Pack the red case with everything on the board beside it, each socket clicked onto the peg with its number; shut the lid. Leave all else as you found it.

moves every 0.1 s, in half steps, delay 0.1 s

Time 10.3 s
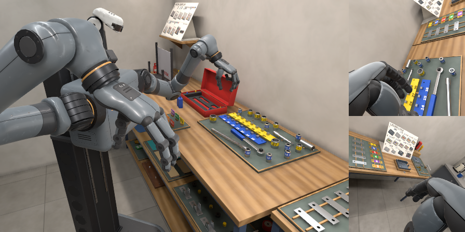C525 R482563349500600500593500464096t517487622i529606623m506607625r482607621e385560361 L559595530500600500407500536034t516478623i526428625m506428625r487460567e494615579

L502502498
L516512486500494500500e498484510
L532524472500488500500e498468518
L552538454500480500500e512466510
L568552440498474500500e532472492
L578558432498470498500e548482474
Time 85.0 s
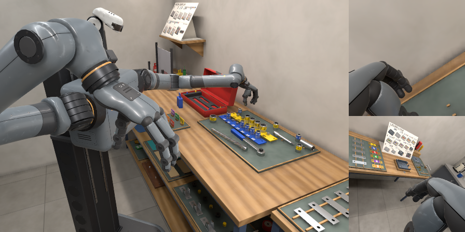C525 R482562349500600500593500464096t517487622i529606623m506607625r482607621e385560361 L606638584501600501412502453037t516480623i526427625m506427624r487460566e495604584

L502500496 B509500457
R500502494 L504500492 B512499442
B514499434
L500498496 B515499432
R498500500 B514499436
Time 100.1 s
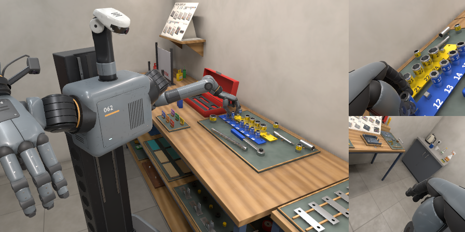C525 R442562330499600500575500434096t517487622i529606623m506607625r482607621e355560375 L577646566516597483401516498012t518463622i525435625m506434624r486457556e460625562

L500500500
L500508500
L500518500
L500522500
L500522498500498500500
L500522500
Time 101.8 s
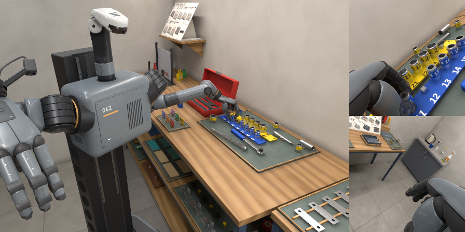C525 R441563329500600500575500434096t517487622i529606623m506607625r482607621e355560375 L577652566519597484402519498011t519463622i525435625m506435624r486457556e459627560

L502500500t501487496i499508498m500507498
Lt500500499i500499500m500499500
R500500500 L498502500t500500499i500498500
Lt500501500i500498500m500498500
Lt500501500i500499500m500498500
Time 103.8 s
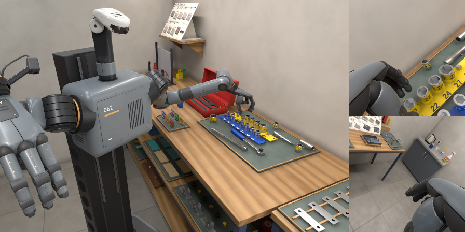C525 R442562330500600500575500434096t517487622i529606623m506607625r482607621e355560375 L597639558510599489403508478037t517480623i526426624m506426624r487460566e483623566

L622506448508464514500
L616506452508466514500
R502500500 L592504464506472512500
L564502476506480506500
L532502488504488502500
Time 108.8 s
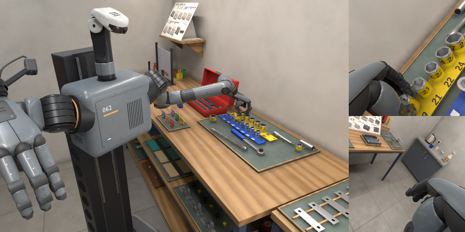C525 R441563329500600500575500434096t517487622i529606623m506607625r482607621e355560375 L594650572505600502400505492015t516469622i525438624m506435624r487458557e481623566

L500536504
hold
R508498506 L502536504
hold
hold
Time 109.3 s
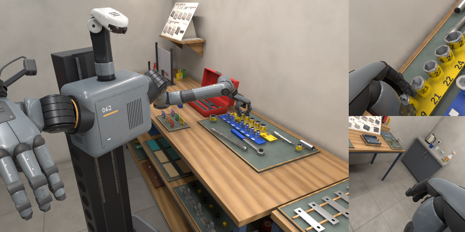C525 R441563329500600500575500434096t517487622i529606623m506607625r482607621e355560375 L594651572505600502400505492015t516469622i525438624m506435624r486457556e481623566

L502520504
L502504504t506463482i498519492m500520490
L502502504t502486496i499507498m500507498
Lt500501500i500499500m500499500
hold
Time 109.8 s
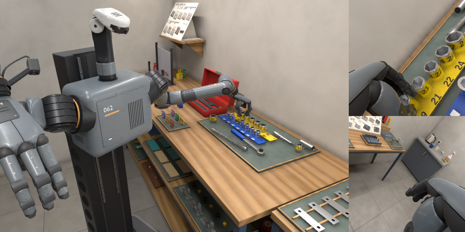C525 R442563330499600500575500434096t517487622i529606623m506607625r482607621e355560375 L594651572503600501400503492017t516470623i525438624m506435624r486457556e481623566

Lt500501500i500498500m500498500
L498502502t500501500i500498500m500498500
L498502502t500506500i501495500m500495500r500501502
Lt500508500i501491500m500493500r500501505
R500500500 Lt500506500i501491500m500496500r500501505
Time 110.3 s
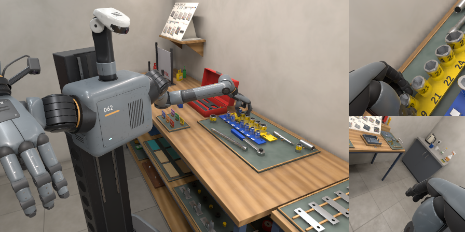C525 R442563330499600500575500434096t517487622i529606623m506607625r482607621e355560375 L594651572503600501400503491027t516475623i525432624m506430625r486458557e481623566

Lt500502501i500497501m500499500r500501505
L502500500m500501500r500501505
R500500500 Li500502500r500501505
L502496498m500501500
L500480498
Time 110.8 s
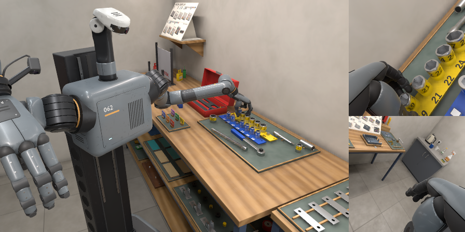C525 R442562330499600500575500434096t517487622i529606623m506607625r482607621e355560375 L594651573503600501400503491035t516479624i526428625m506428625r487459565e481622566

L500462504
L500448524506496502500
L504444548514490506500
L506470570522484510500
R500500500 L506500582526482510500
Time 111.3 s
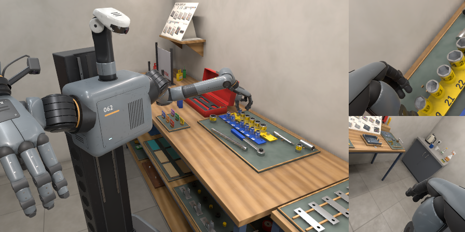C525 R442563330500600500575500434096t517487622i529606623m506607625r482607621e355560375 L594641578501600506401502488034t516479624i526428625m506428625r487459566e484618569

L506512572522484508500
L504510552516488506500
L502504526
hold
L500500500502500500500
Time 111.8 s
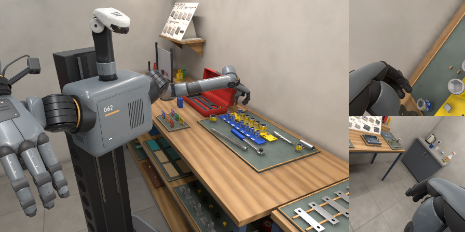C525 R442562330500600500575500434096t517487622i529606623m506607625r482607621e355560375 L595642594492597522403498476034t516479624i526428625m506428625r487459566e488613571

hold
hold
hold
hold
L498524496500500498500
L498548494502500496500t501496500i500502500m500503500
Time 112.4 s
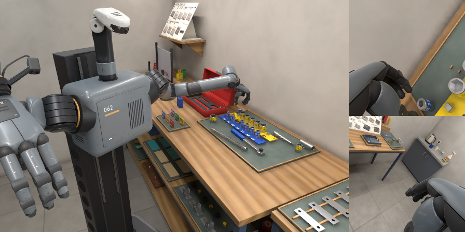C525 R442563330500600500575500434096t517487622i529606623m506607625r482607621e355560375 L595642594492597523403498476034t516479624i526428625m506428625r487459566e488613571

L498558496502500496500t501494500i500504500m500505500
L500552498t500494500i500504500m500505500
L498532500t500495500i500504500m500505500
L498510500t500496500i500504500m500505500
Lt500495500i500504500m500505500
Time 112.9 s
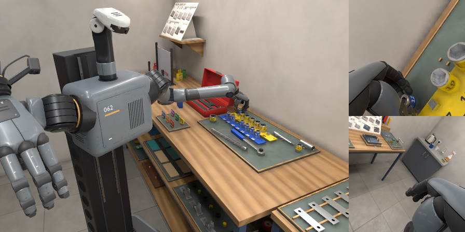C525 R442562330499600500575500434096t517487622i529606623m506607625r482607621e355560375 L595654593494597524403500476023t517472624i525432625m506434625r487459566e485618568

L500500500t500495500i500505500m500500499
Lt500500499i500505500m500499500
Lt501489497i500504499m500506498
Lt504470488i499513495m500516494r500500498
L500496500t506460481i499518493m500520491r500500497
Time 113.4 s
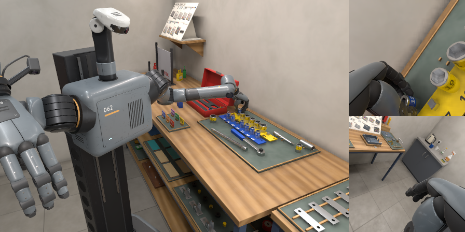C525 R442563330500600500575500434096t517487622i529606623m506607625r482607621e355560375 L595654593494597524403500476017t517470624i525437625m506436625r487459566e485618568

L500474500t505462481i499518493
L500446496r500500497e502478512
L494420480500496500500t505464482r500500497e502472516
L486410458500492498500t506462480i498520492m500521489
L474442422500482498500t507458476i498522490m500524487r500500497
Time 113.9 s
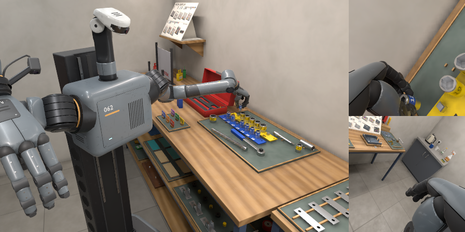C525 R442563330499600500575500434096t517487622i529606623m506607625r482607621e355560375 L594644592494597523403500475013t517466623i525437624m506437625r487459562e486615570

L464484392500472498500t508454472i498525489m500526486
L460510380500470496500t508452470i498526488m500527485r500499497
L460516384500472496500
L468516406500476498500r500499498e508516488
L478510434500482498500
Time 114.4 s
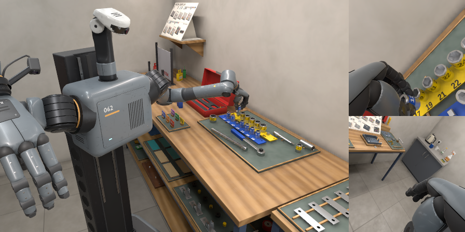C525 R442563330499600500575500434096t517487622i529606623m506607625r482607621e355560375 L586638565493597523411504455012t516466623i525437624m506437625r487459558e484620568

L488506466
hold
hold
L500500500
L500502498
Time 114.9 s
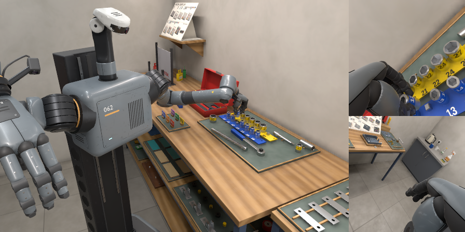C525 R442563330499600500575500434096t517487622i529606623m506607625r482607621e355560375 L583640556492597522415505448012t516466623i525437624m506437625r487458557e485621567

L500514498498504502500
L502528498496508502500
L502536498
L500538500500504500500
L500534500
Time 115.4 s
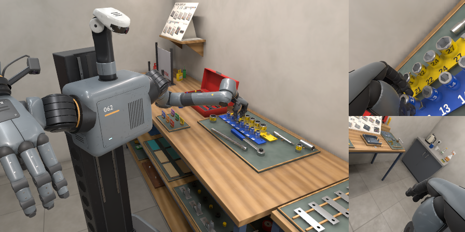C525 R442563330499600500575500434096t517487622i529606623m506607625r482607621e355560375 L583647556492597521413503452012t516466623i525437624m506437625r487458557e483622566

L500530500
L500530498
L500532500498500502500t511453470m500528484r500499500
L500534500
L500538502t510452469m500527485
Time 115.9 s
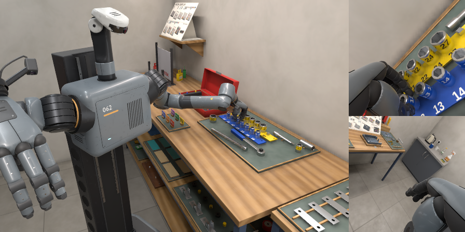C525 R441563330500600500575500434096t517487622i529606623m506607625r482607621e355560375 L583650556494597522412505452012t515466623i525438624m506437624r486458557e482623565

L500540502
hold
L500532502
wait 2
L500516502
L500502502t508462480i498519492m500521490
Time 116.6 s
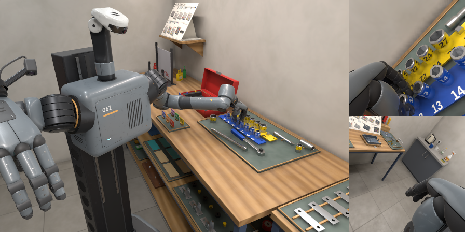C525 R441563329500600500575500434096t517487622i529606623m506607625r482607621e355560375 L583651555494597522412505452012t514465623i525438624m506436624r486457557e482624565

L500500502t502486495i499507498m500508497
L500500500t499500500i500499500m500499500
L498500500t500501500
R500500500 Lt500501500i500499500m500499500
L500500502t500501500i500498500m500499500
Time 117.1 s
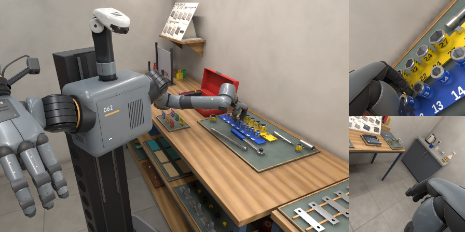C525 R441563330500600500575500434096t517487622i529606623m506607625r482607621e355560375 L583651556492597521412503452017t514468623i525436624m506434625r486457557e482624565

Lt500506500i501495500m500495500r500501501
R500500500 Lt501510500i501491500m500493499r500501505
Lt502508500i501494500m500496499r500502506
Lt502503500i500499500m500501500r500502506
Li500502500r500501505
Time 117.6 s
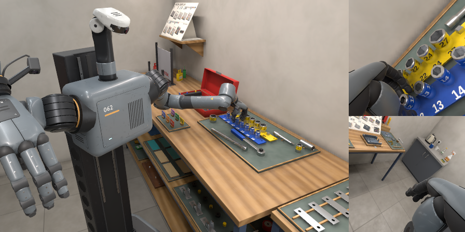C525 R442562330500600500575500434096t517487622i529606623m506607625r482607621e355560375 L583651556492597521412503452033t515477623i526428624m506428624r487459562e482624565

hold
L500496500r500500502
L500476498
R498500500 L506452492t501502500i500498500m500497500r500500501
L526440468496506500500
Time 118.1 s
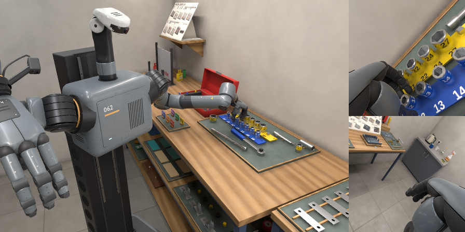C525 R442562330499600500575500434096t517487622i529606623m506607625r482607621e355560375 L583647556492597521412503452030t516477623i526430624m506430625r487460566e484623565

L548442442494512500500e572488496
L566466420492516500500e584488488
L576492406490518500500e586492478
L580504402490518498500e584494470
L580506402488518498500e582492464
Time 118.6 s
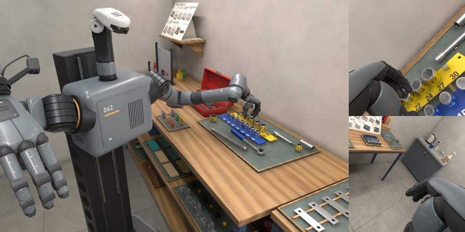C525 R442562330500600500575500434096t517487622i529606623m506607625r482607621e355560375 L596638539494599516408500462035t517479623i526428624m506427625r487460567e501621563

L580506400488520498500
L582504400488520498500
L582506402488520498500
L580506402488518498500
R502500500 L578506404488518498500
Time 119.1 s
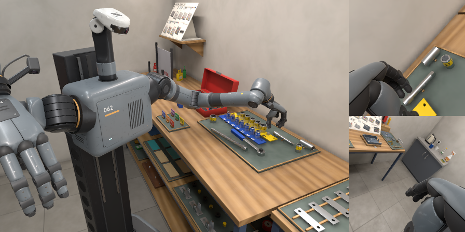C525 R442562330500600500575500434096t517487622i529606623m506607625r482607621e355560375 L619639512496600507402498479035t517479623i526428624m506427625r487460567e523618551

R500500500 L574506408490518498500
L560504426492514496500
L540504446492510496500
L520504474
R500500502
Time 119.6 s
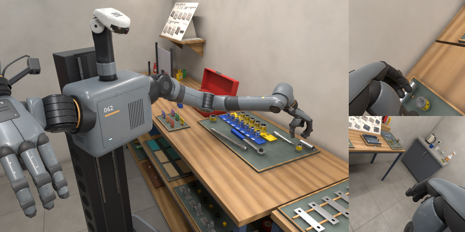C525 R442563330499600500575500434096t517487622i529606623m506607625r482607621e355560375 L636640491498600500400498492035t517479623i526428624m506427625r487460567e537615535

L500502500
R500500500
hold
L500500498
L500514498500502500500
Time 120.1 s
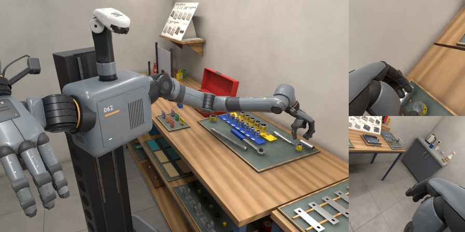C525 R442563330499600500575500434096t517487622i529606623m506607625r482607621e355560375 L637640490498600499400498493035t517479623i526428624m506427625r487460567e537616534

L500538498
L498556500502500498500t500495500i500504500m500505500
R500500500 L500560498
L500546498i500504500m500505500
L498522500t500497500i500504500m500505500
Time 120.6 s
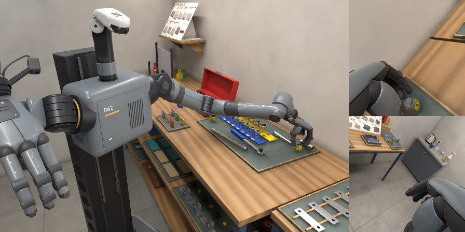C525 R442563330499600500575500434096t517487622i529606623m506607625r482607621e355560375 L637651489499600500400499494028t517475623i526431624m506431625r487460567e535619533

Lt500497500i500504500m500505500
Lt500497500i500504500m500500499
Lt500497500i500504500
Lt500497500i500504500m500498500
Lt500502500i500502500
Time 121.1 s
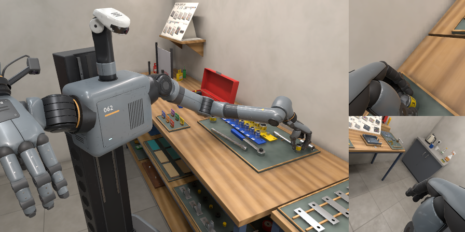C525 R442563330500600500575500434096t517487622i529606623m506607625r482607621e355560375 L636653489499600500400499494020t517472623i525436625m506434624r487460567e535620533

Lt501486496i499507498m500507498r500500499
L500486500t503474490i499512495m500513495r500500497
L500464500t503470488i499514494m500513494
L496438510500498498500t504468485i499517493m500515493r500500497e506476516
L484420530500496498500t505467485i499518493m500516493r500500497
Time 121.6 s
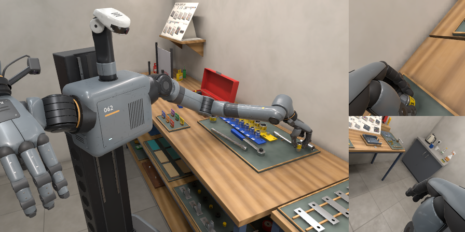C525 R442563330499600500575500434096t517487622i529606623m506607625r482607621e355560375 L637650489499600500400499494015t517468622i525438624m506436624r487460564e535619533

L470428560502488500500t506465483i498519492m500517492r500500497
L456460588502480500500t506461479i498522491m500520490r500500497
L446488606500476500500t507457475i498524489m500522489r500500497
L444498612500476500500t508456473i498525488m500523488
L444500612500474500500r500499498
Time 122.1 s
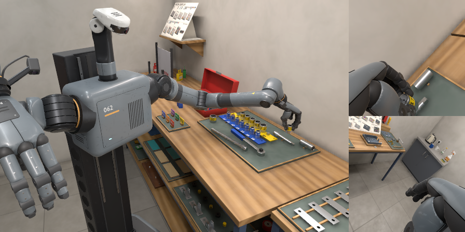C525 R442563330499600500575500434096t517487622i529606623m506607625r482607621e355560375 L628637507501600500402501480013t516467622i525438624m506436624r487460560e528617546

L444500610500474500500m500524487r500499498
L442500610502476500500
L442500612502476498500e432510540
L444500614502474500500r500499499e432508534
L444500612502474500500e436508526
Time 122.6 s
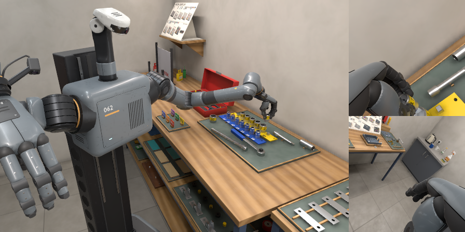C525 R442563330499600500575500434096t517487622i529606623m506607625r482607621e355560375 L613636537502600500409502459013t516467622i525438624m506435624r487459557e510621558

L444500612502474500500e438510520
L444500612500474500500e440508518
L446498608500476498500e444506514
L446500604502476498500e448504510
L456508588502478500500e458504506
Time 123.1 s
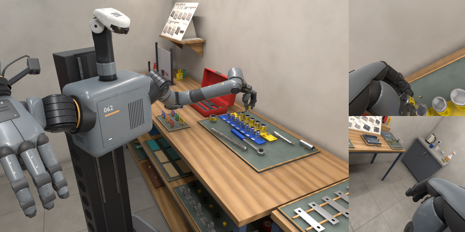C525 R442563330499600500575500434096t517487622i529606623m506607625r482607621e355560375 L597636567503600501421503439013t516467622i525438624m506435624r486458556e493623564

L470520562502486500500
L484520532500494500500
L492510512
hold
hold
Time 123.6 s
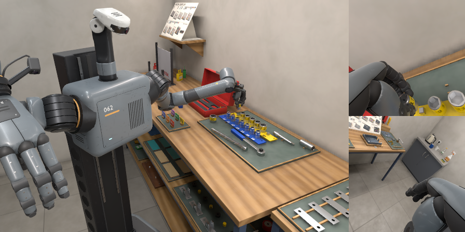C525 R442563330499600500575500434096t517487622i529606623m506607625r482607621e355560375 L590640581504600501429504430013t516467622i525438624m506435624r486458556e485625564

hold
L502508500502496502500
L504524500504492502500
L506534498502492500500t510457474r500499500
L504536498502494500500
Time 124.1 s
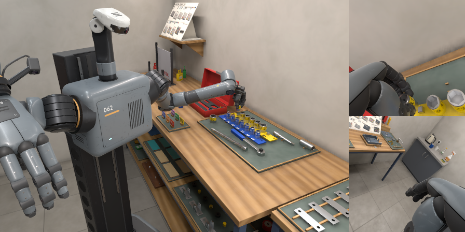C525 R442563330499600500575500434096t517487622i529606623m506607625r482607621e355560375 L591644581503600503431504427013t516467622i525438624m506436624r486457556e486626563

L500534502500496500500
R500500500 L498532502500498500500
L500528500
L500530500
L500536502
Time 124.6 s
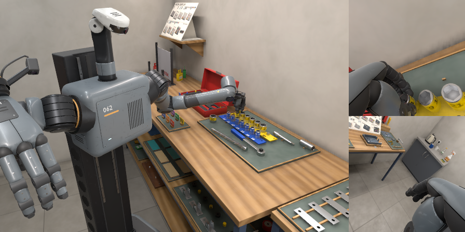C525 R441563330500600500575500434096t517487622i529606623m506607625r482607621e355560375 L590650581503600504433506426013t518467622i525438624m506436623r486457556e485628562

R504498504 L500536500
L500540500t507456473i498525489m500522489
L500542502
L500542502
hold
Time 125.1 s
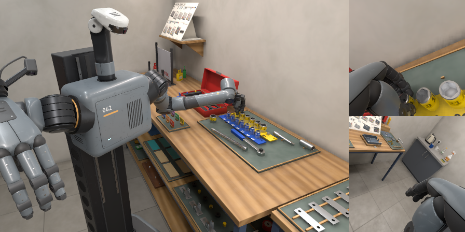C525 R441563329500600500575500434096t517487622i529606623m506607625r482607621e355560375 L590651581504600505433507426013t517466622i525438624m506435623r486457556e485629561

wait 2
L502520502
L502506502t505466483i498519492m500518492
L502504502t501487496i499507498m500507498
Lt500501500i500499500m500499500
hold
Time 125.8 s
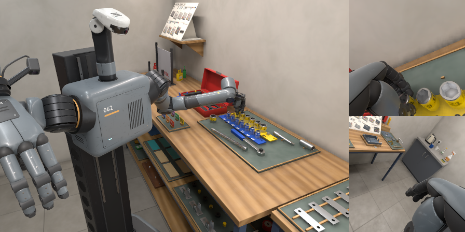C525 R442563330500600500575500434096t517487622i529606623m506607625r482607621e355560375 L591651581503600504433505426014t517467622i525438624m506435624r486457556e485628561

Lt500501500i500498500m500498500
Lt500501500i500498500m500498500
Lt500506500i501495500m500495500r500501502
L498500502t500509500i501495500m500494500r500501505
Lt500507501m500496500r500501505
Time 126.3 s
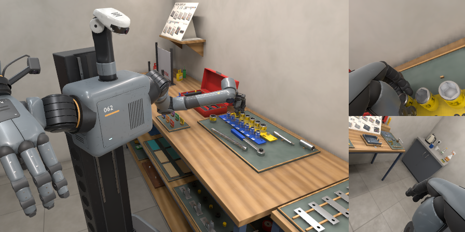C525 R442562330499600500575500434096t517487622i529606623m506607625r482607621e355560375 L591652581503600504433505426022t516471622i525434624m506431624r486457557e485629561

R500500500 Lm500500501r500501505
Li500499500m500502500r500501505
Lr500501504
L500496500r500501503
L502474500m500501500
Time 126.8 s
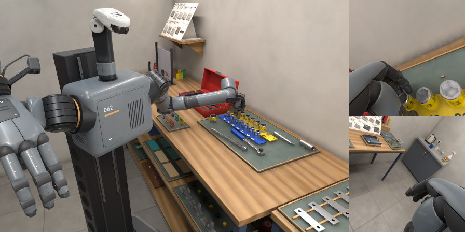C525 R442562330500600500575500434096t517487622i529606623m506607625r482607621e355560375 L590652581503600504433505426032t516478623i526430624m506429624r487459565e485628561

L506450492t500503500i500496500m500497500
L524442464498506502500
L546446434498510502500e558480504
R500500498 L566470410498514502500e572482494
L576494398498514502500e576488482
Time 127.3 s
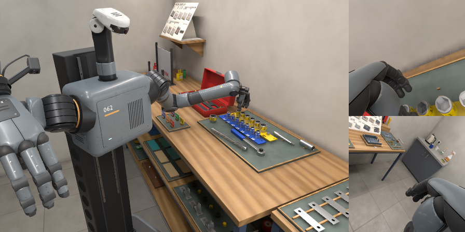C525 R442562330500600500575500434096t517487622i529606623m506607625r482607621e355560375 L596640574502600503430504429038t516480623i526426624m506426624r487460566e493625562

L578504392498516502500
L576506392498516502500
L576508394498516500500
L576508394498516500500
L576506392498516500500
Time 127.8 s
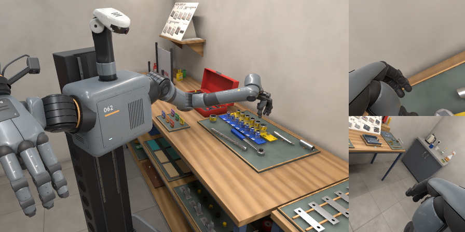C525 R442562330500600500575500434096t517487622i529606623m506607625r482607621e355560375 L619641543500600501420501441038t516480623i526426624m506426624r487460566e518621552

R502502500 L578506394496516500500e574478446
L578508394496516502500
R500500500 L576508394496516500500
R498500500 L574508394496514500500
L572506398498514500500
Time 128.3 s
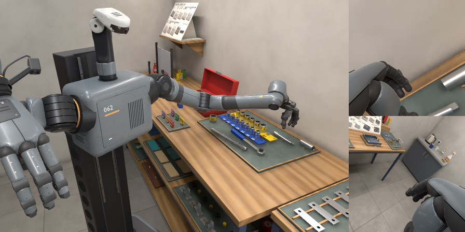C525 R442563330499600500575500434096t517487622i529606623m506607625r482607621e355560375 L637642517499600500412499452038t516480623i526426624m506426624r487460566e534617538

L558504418498512500500
L540504442498510500500
R500498502 L520504470
R500498502
hold
